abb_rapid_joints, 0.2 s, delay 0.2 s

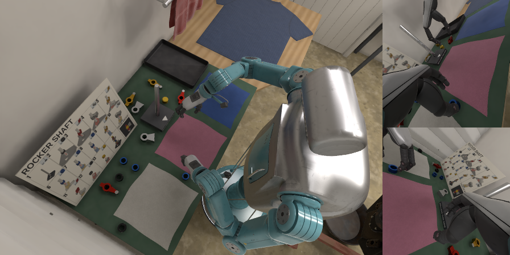R joints 49 38 -44 126 44 -86 27, 456 -127 104, 1 -2 -100, 83 55 0, 49, tips 15 15 124, 21 79 125, 4 79 125. L joints 17 14 -21 136 28 -101 -5, 379 106 62, 2 2 -100, -71 70 0, 50, tips 15 -15 124, 21 -79 125, 4 -80 125. Torso joints 305. Base. Camera 413 386 1012, 1 -44 -90, -96 -26 11
T_ROB_R: MoveAbsJ [48.6,38.1,-43.9,125.5,44.0,-86.2,27.0], vmax, fine, tool0;
T_ROB_R: g_MoveTo 49.5;
T_ROB_R: Set_thumb [15.4,14.8,124.3];
T_ROB_R: Set_index [21.1,79.3,125.5];
T_ROB_R: Set_middle [4.2,79.4,125.1];
T_ROB_L: MoveAbsJ [17.4,14.5,-21.1,136.2,28.2,-100.8,-5.0], vmax, fine, tool0;
T_ROB_L: g_MoveTo 49.8;
T_ROB_L: Set_thumb [15.1,-14.6,124.3];
T_ROB_L: Set_index [21.1,-79.1,125.5];
T_ROB_L: Set_middle [4.3,-79.6,125.1];
Set_torso [305.3];
Set_base [0.0,0.0,0.0];

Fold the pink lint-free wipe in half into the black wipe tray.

T_ROB_R: MoveAbsJ [49.4,37.0,-45.8,120.6,48.5,-80.1,15.6], vmax, fine, tool0;
T_ROB_R: g_MoveTo 49.8;
T_ROB_R: Set_thumb [15.5,14.4,124.3];
T_ROB_R: Set_index [21.0,79.2,125.5];
T_ROB_R: Set_middle [4.1,79.9,125.1];
T_ROB_L: MoveAbsJ [20.7,14.4,-24.5,132.5,36.1,-99.3,-13.1], vmax, fine, tool0;
T_ROB_L: g_MoveTo 50.3;
T_ROB_L: Set_thumb [15.2,-14.1,124.3];
T_ROB_L: Set_index [21.0,-80.0,125.5];
T_ROB_L: Set_middle [4.2,-79.8,125.3];
